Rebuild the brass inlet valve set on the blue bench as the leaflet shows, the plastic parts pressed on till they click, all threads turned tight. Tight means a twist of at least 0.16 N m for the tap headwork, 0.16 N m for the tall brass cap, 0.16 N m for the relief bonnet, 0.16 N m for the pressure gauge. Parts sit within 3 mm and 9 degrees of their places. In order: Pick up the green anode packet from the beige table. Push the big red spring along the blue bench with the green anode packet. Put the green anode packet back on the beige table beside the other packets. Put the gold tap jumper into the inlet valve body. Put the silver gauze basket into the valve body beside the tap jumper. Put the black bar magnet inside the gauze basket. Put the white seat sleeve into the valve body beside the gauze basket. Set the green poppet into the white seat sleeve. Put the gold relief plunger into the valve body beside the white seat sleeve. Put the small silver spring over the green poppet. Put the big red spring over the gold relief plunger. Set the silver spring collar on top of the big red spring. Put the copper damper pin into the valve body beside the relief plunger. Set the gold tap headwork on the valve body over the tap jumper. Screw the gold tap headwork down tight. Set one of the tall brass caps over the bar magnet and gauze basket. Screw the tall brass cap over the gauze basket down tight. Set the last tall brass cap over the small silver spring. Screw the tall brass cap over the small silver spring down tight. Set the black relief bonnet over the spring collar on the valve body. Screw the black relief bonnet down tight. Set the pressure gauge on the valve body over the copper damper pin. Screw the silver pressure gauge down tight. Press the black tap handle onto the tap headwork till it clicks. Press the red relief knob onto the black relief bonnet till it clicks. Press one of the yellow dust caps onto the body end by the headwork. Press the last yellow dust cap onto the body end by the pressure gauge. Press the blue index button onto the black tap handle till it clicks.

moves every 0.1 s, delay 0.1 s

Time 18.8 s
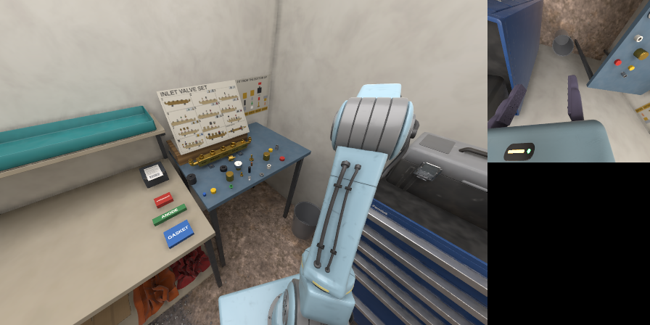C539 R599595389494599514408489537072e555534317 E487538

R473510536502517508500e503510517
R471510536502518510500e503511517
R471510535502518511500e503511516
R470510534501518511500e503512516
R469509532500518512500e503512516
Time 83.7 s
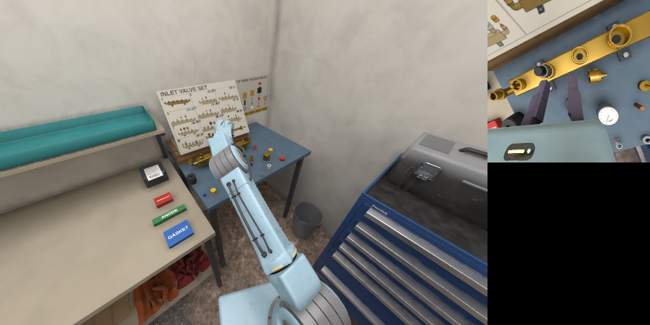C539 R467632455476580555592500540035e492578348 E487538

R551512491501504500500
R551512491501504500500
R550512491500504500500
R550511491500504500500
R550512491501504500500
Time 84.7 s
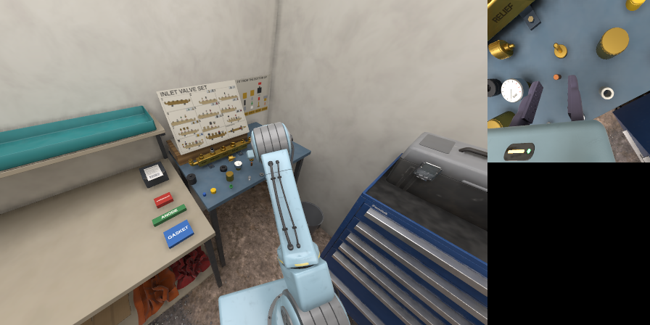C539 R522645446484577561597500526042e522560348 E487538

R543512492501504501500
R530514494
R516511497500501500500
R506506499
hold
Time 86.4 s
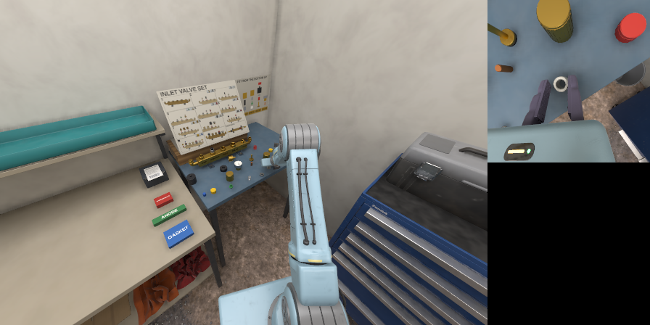C539 R540656443487577563598500520029e541561351 E487538

hold
R500500500500500500471
hold
hold
hold
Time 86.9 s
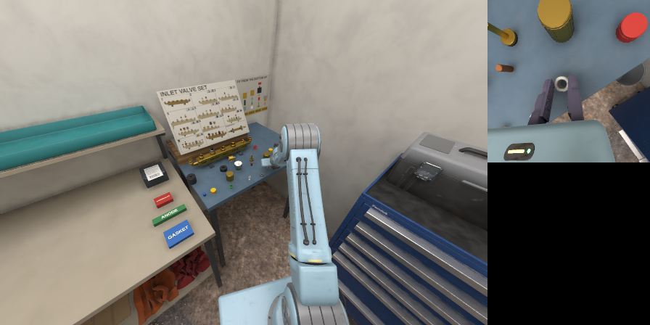C539 R540656443487577563598500520022e540561351 E487538

R499499500
R493492502
R483485506500499500500
R468483512500498500500
R457484517500497500500
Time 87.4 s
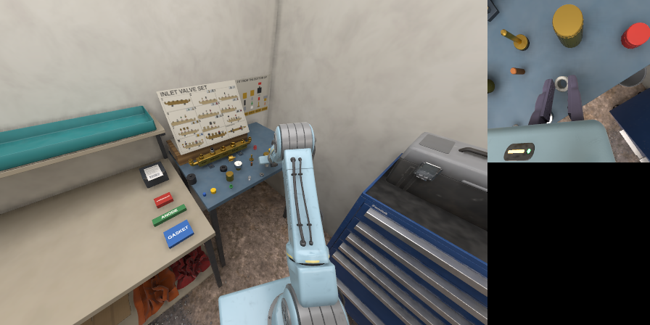C539 R535651444486577563598500521022e536560350 E487538

R450484518500497500500
R451484518500497500500
R451484519500497500500
R450484519500497500500
R450484518501497499500
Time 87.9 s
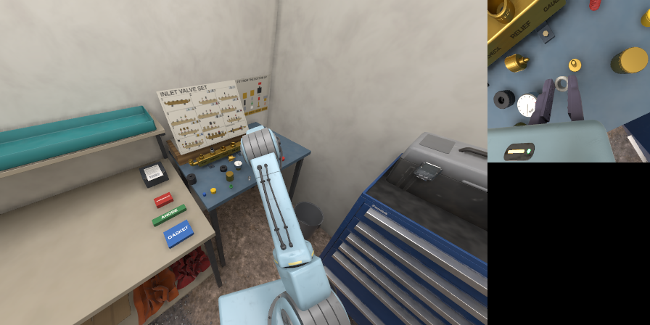C539 R508643454482577561596501527022e513566350 E487538

R451484518501497500500
R450484519500497500500
R452485519500497500500
R456486517501497500500
R462487515501497500500
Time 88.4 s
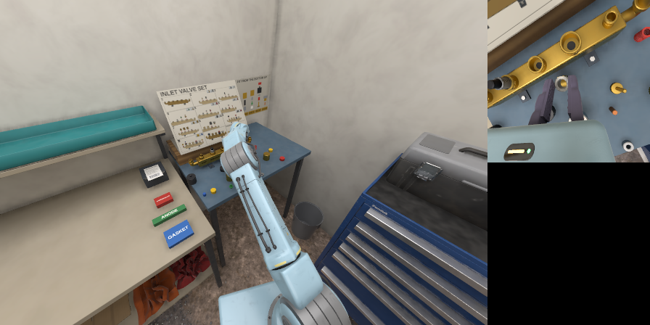C539 R481634463479577560595500532022e499579352 E487538

R467492513500497500500
R475504509
R485511505
R493507502
R499502501
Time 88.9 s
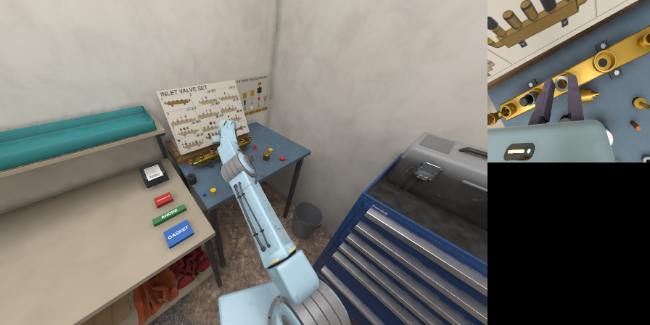C539 R468634468478577560594500535022e497594358 E487538

R501500501500499500500
R500500500
hold
hold
hold
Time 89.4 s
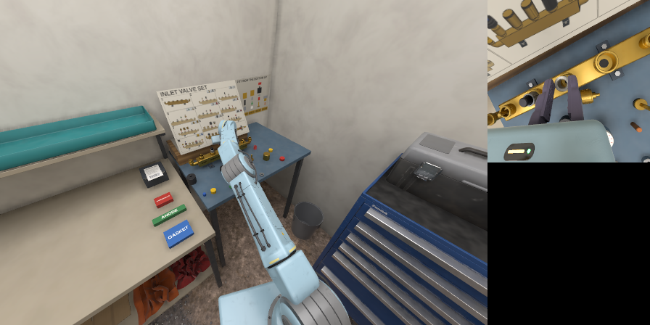C539 R468634468477577560593500536022e498595358 E487538

R501503501
R501506502
R501509502
R500509500
R500510499
R500509500
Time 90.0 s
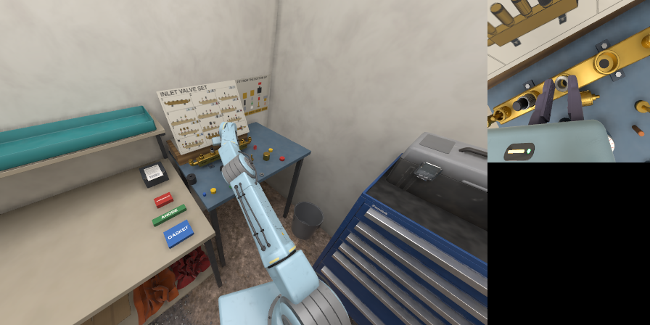C539 R468637469477577560593500536022e497597359 E487538

R500506500500500501500
hold
hold
R500500500500500500510
R500500500500500500508
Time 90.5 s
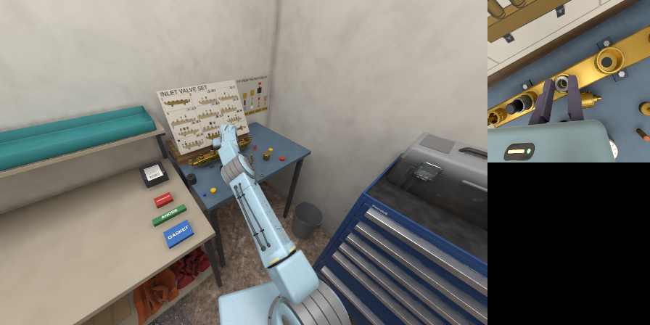C539 R468640468477577560593500536022e497597358 E487538

hold
hold
R500500500500500500503
R501500500
R502499500
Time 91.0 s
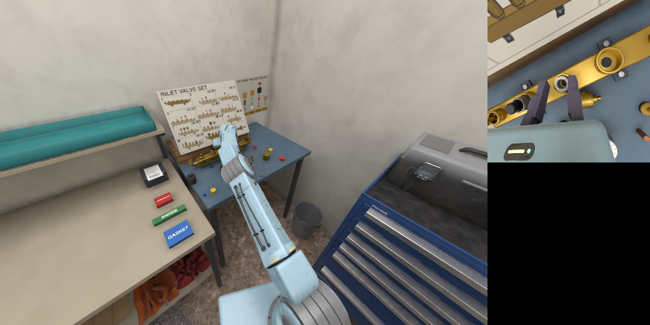C539 R468640469477577560593500536033e497597358 E487538

R503496494
R505494485500500500495
R506495476
R507501471
R508505467
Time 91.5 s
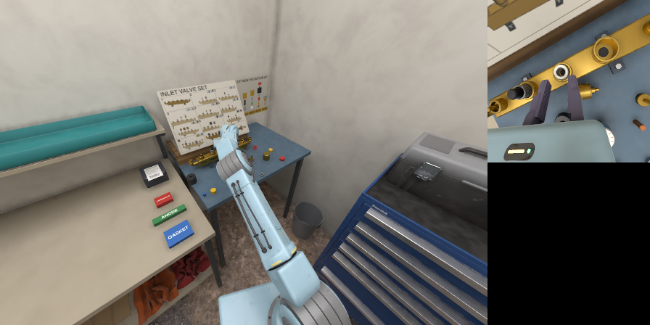C539 R470638463477576560593500536028e494586353 E487538

R509505462
R511506456
R512507452
R512508451
R510506459
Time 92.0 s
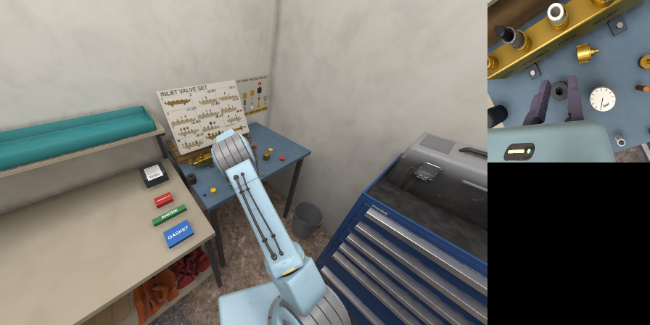C539 R476641441477576560593500536028e496563339 E487538

R508504470
R507504476
R507505477500501500500
R506505479
R506504480
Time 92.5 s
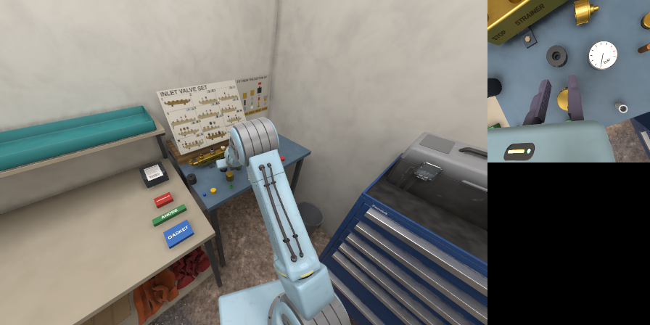C539 R480644424477576561594500535028e510551335 E487538

R505502481499500500500
R504502482
R503503482
R505503482
R507504470
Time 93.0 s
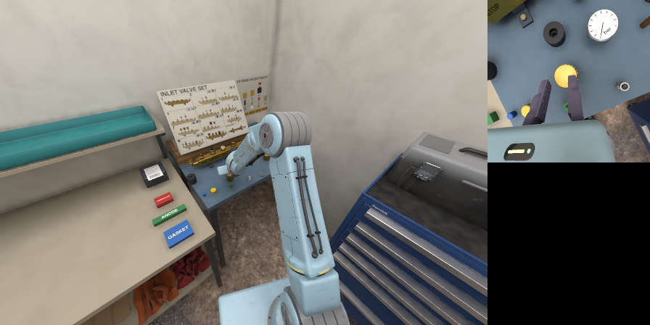C539 R483645413478577560594499535028e526547336 E487538

R510506459
R509509463
R505511475
R502509488
hold
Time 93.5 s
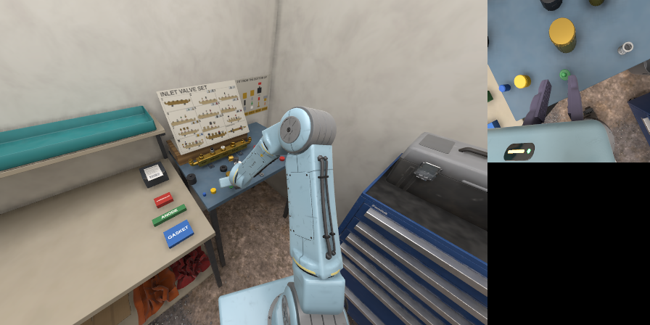C539 R487649397478577560594499535028e537545335 E487538

hold
hold
hold
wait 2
R496505508500500500492
R492511514
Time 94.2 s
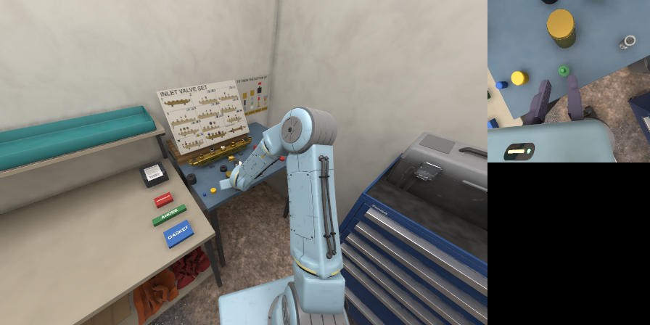C539 R487650396478577560594500535028e537545335 E487538

R492516512
R495517506500500500493
R497511502
R498504500
hold
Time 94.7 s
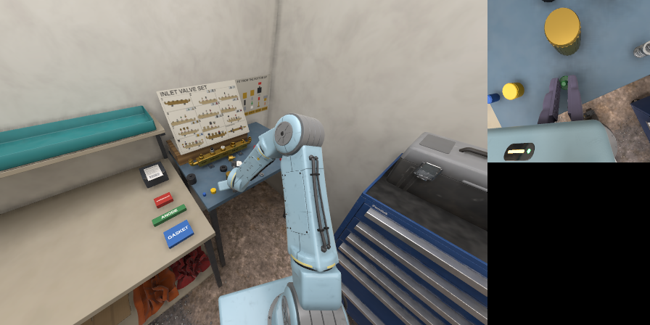C539 R484657401478577560594500535013e535552342 E487538

hold
R500500500500500500493
R500500500500500500493
R500500500500500500492
hold
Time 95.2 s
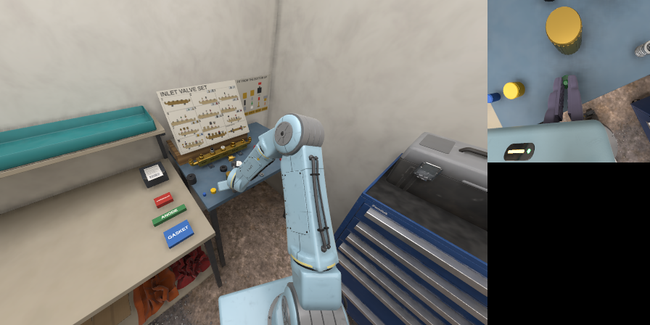C539 R484657400478577560594500535007e535552342 E487538

hold
hold
R500499500
R500490500
R499479502
R498469508
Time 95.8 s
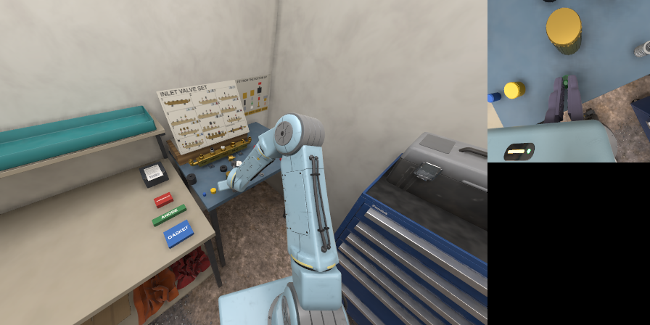C539 R484655400478577560594500535007e535550341 E487538

R497468515
R494476523500499500500
R492487530
R492494531500499500500
R494497523500499500500
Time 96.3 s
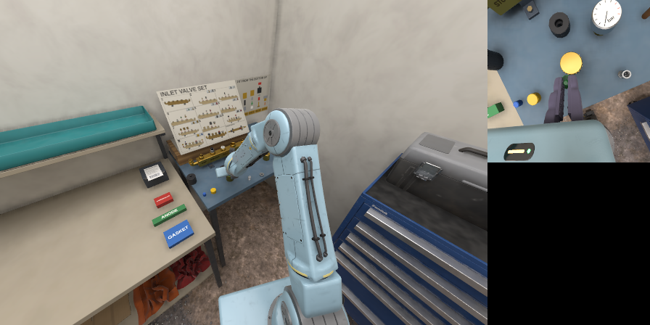C539 R482642410477577560593500536007e525544333 E487538

R496495515e460504490
R497495512501499500500e463505490
R496495511e472506494
R498497512e482507499
R498498511e486507501
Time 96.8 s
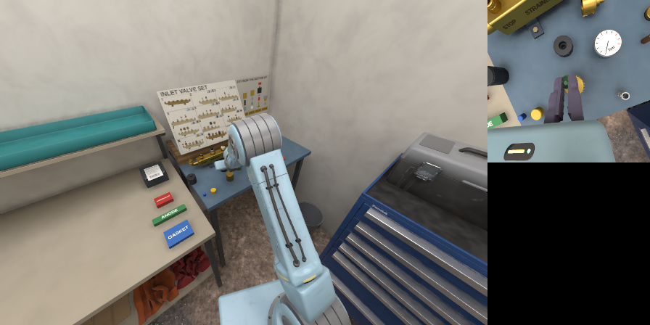C539 R479640419476576560593500538007e507548329 E487538

R497498511e488507502
R498497511500499500500
R495496520
R491493535500499500500
R488491545500498499500
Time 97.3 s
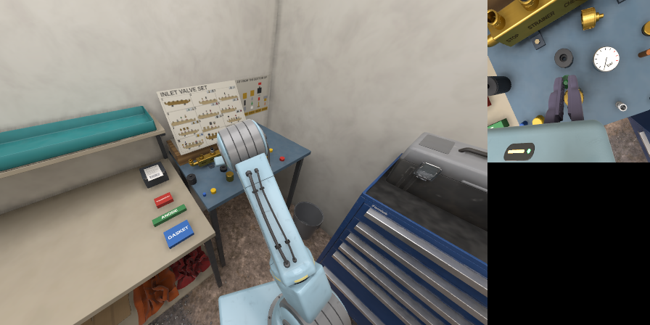C539 R477638427475576559592500538007e499552331 E487538

R488490548
R489490547501498500500
R490491544
R492491540500498501500
R492493532
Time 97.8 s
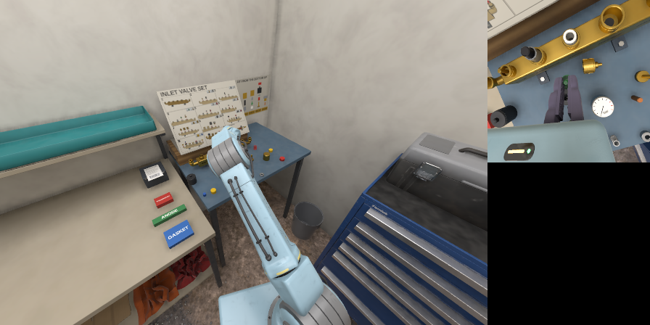C539 R470633451474577559591499541007e491572343 E487538

R494494527501499500500
R494494526501499500500
R495500522
R497510515500499501500
R497512509
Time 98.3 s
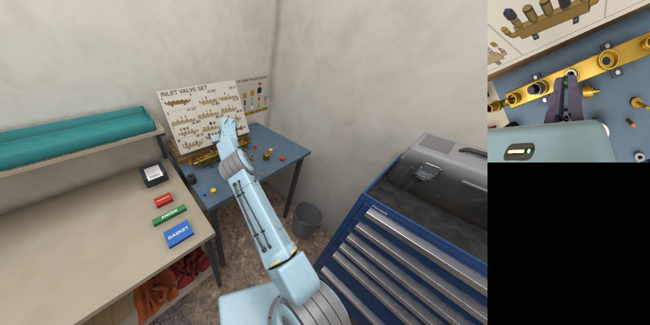C539 R467631465473577558590500543007e497591356 E487538

R499507504
hold
R500499500
hold
hold
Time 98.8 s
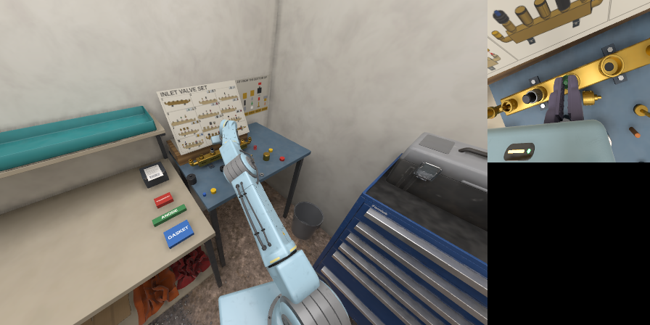C539 R466634468472577558590500543007e499596359 E487538

hold
hold
R501503499
R502506499
R502508499
R501507500
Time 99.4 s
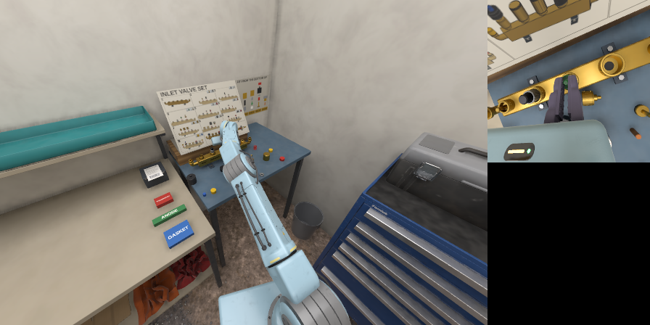C539 R466636468472577558590500543007e499596359 E487538

R500504500
hold
hold
hold
R500500500500500500510
R500500500500500500508
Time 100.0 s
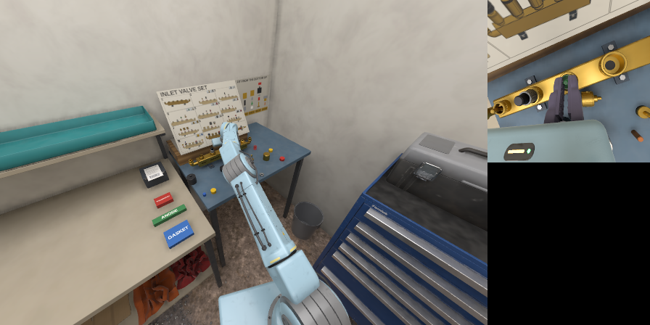C539 R467637468472577558590500543007e498596359 E487538

hold
hold
R500500500500500500503
R501500501
R504496501
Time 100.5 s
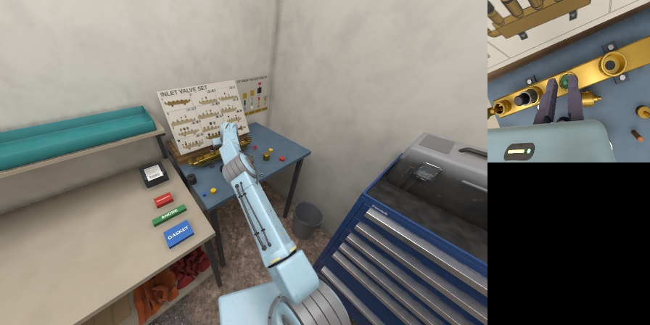C539 R467637468472577558590500543018e498596359 E487538

R507489499
R514488497501502500510
R524497494503504500500
R532505492503504501500
R538508490503505501500
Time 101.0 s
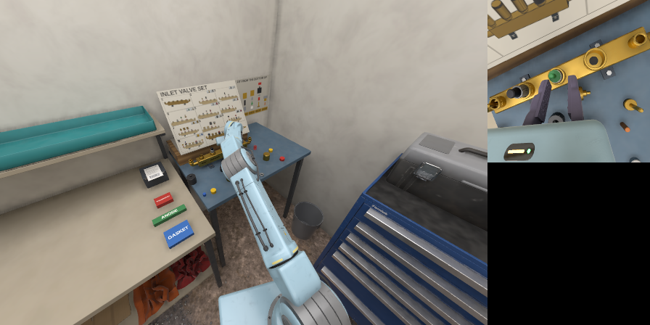C539 R475635466474575561592500540028e498588356 E487538

R546510489503506501500
R547511488503507501500
R549511488504507501500
R549511488504507501500
R550511488504507501500
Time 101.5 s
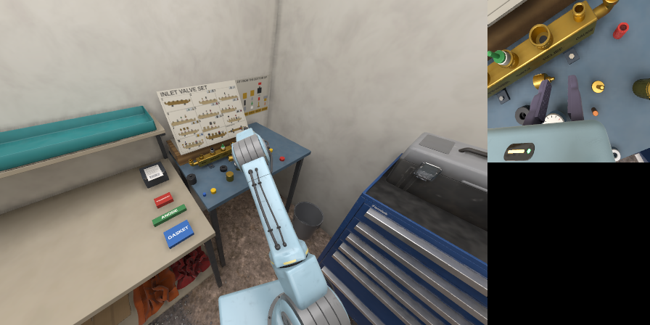C539 R500640461480570568596499529028e507572352 E487538

R540512491503505501500
R527513493502504501500e530494503
R512510496e513499502
R503504498
hold
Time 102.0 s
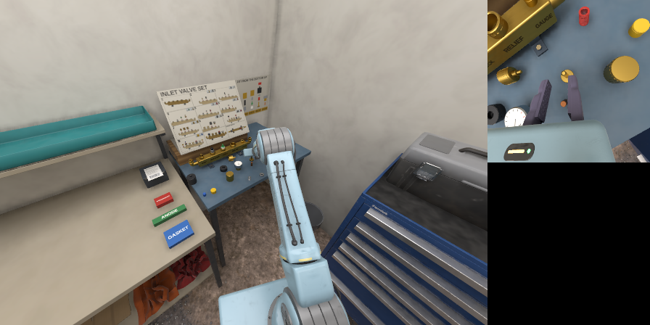C539 R515646457484567573598500522028e524566353 E487538

hold
hold
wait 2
R496504509500500500492
R493509516
R494516513
